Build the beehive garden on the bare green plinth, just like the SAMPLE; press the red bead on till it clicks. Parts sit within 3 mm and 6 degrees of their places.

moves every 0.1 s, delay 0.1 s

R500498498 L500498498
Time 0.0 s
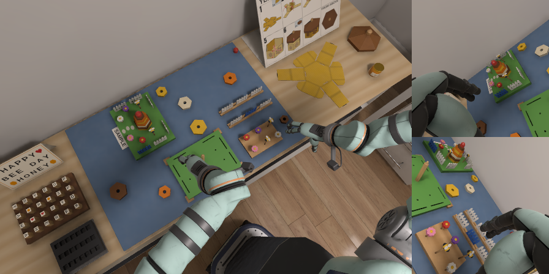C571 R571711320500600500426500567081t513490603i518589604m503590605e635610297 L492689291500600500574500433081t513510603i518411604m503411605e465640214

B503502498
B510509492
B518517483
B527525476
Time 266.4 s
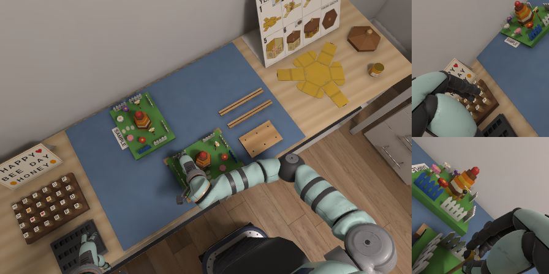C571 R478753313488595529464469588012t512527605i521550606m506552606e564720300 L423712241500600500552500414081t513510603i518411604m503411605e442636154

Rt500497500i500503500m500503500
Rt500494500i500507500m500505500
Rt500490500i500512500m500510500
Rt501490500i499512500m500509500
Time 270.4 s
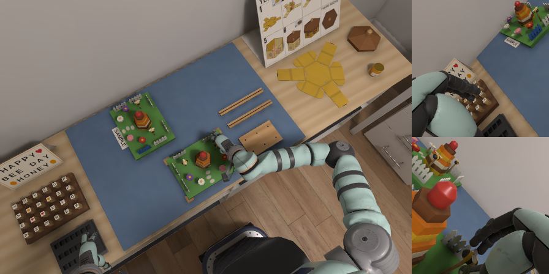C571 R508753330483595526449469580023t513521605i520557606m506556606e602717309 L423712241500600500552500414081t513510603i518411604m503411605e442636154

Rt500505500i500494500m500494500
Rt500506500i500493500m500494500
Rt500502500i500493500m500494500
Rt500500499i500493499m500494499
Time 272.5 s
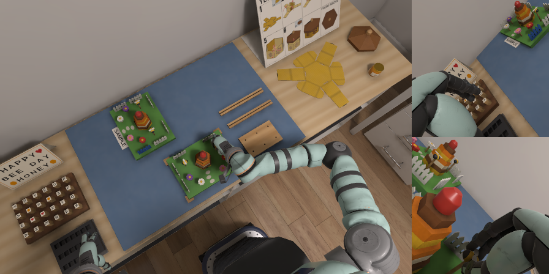C571 R507753329484595526451469582011t512525605i520549606m505548606e600717308 L423712241500600500552500414081t513510603i518411604m503411605e442636154

Rt500498500i500502500m500503500
Rt500497500i500503500m500503500
Rt500495500i499507500m500507500
Rt501491499i499512499m500511499
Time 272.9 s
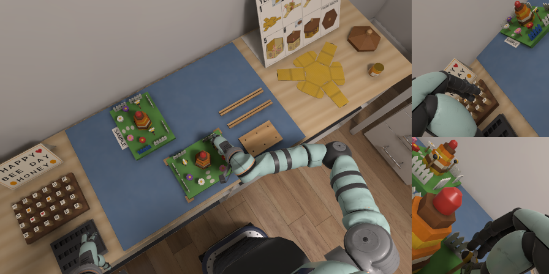C571 R507753329484595526451469582015t512523605i520551606m505551606e600717308 L423712241500600500552500414081t513510603i518411604m503411605e442636154

Rt501490499i500513499m500512499
Rt501494500m500509500
Rt500498500i500504500
Ri500501500
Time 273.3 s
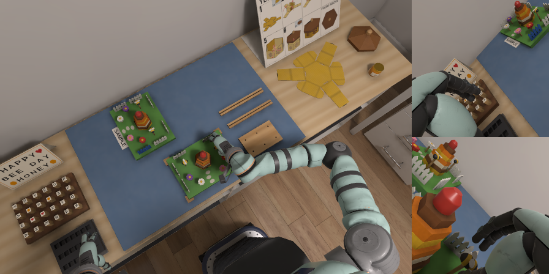C571 R507753329484595526451469582038t513514605i520565605m505564605e600717308 L423712241500600500552500414081t513510603i518411604m503411605e442636154

hold
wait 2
R502499496500501501500
R504499494500502501500
hold
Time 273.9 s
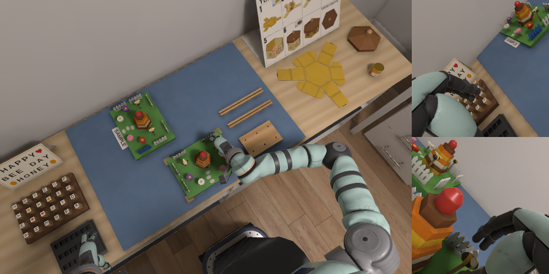C571 R507753328484595527452469582038t513514605i520565605m505565605e600718308 L423712241500600500552500414081t513510603i518411604m503411605e442636154

hold
R501499499
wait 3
Rt500506500i500495500m500495500
hold
Ri500495500m500495500
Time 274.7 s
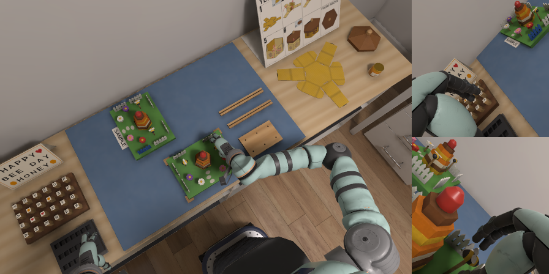C571 R507753328484595527453469582037t513515605i520564605m505564605e600719308 L423712241500600500552500414081t513510603i518411604m503411605e442636154

Rt500505500i500495500m500495500
Rt500504500i500495500m500495500
Rt500504500i500495500m500495500
Rt500505500i500495500m500495500
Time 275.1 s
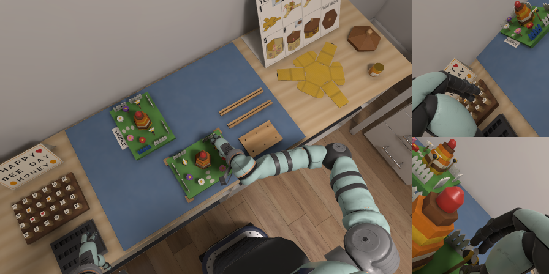C571 R507753328484595527453469582023t513521605i520557605m505557606e600719308 L423712241500600500552500414081t513510603i518411604m503411605e442636154

Ri500495500m500495500
Rt500505500i500495500m500495500
Rt500505500i500495500m500494500
Rt500503500i500495500m500494500
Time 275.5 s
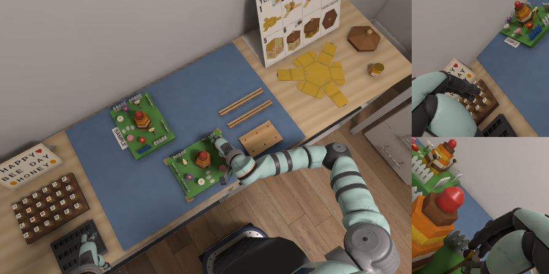C571 R507753328484595527453469582013t513526605i520551605m505551606e600719308 L423712241500600500552500414081t513510603i518411604m503411605e442636154

Rt500502499i500499499m500499499
R501498500
R500498501
R500498502500499500500
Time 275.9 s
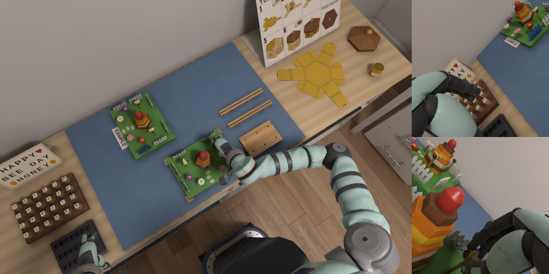C571 R507753328484595527453469582011t513526605i520550605m505550606e600719308 L423712241500600500552500414081t513510603i518411604m503411605e442636154

R500498503
R500498502
hold
hold
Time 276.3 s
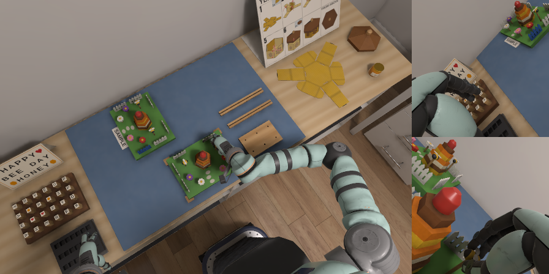C571 R507753329484595526452469582011t513527604i520550605m505550605e600718308 L423712241500600500552500414081t513510603i518411604m503411605e442636154

R501499499501498500500
R500499498501497500500
hold
hold
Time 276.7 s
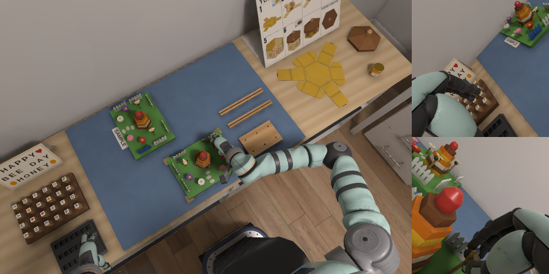C571 R507753329484595527450469581011t513527604i520550605m505550605e600718308 L423712241500600500552500414081t513510603i518411604m503411605e442636154

hold
Rt500501500
Rt500501500i500499500m500499500
Rt500499500i500501500m500501500
Rt500498500i500502500m500502500
Rt500497500i500503500m500503500
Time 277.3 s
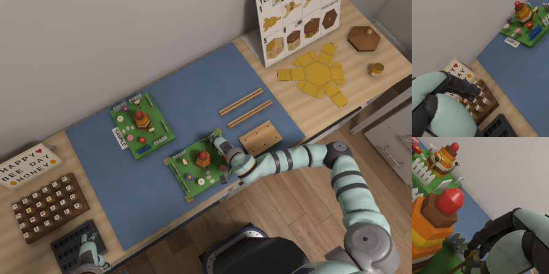C571 R506753329483595527450469580012t513526605i520550605m505550606e600718308 L423712241500600500552500414081t513510603i518411604m503411605e442636154

Rt500497500i500504500m500504500
Rt500492500i500509500m500510500
Rt500490500i500511500m500512500
Rm500509500
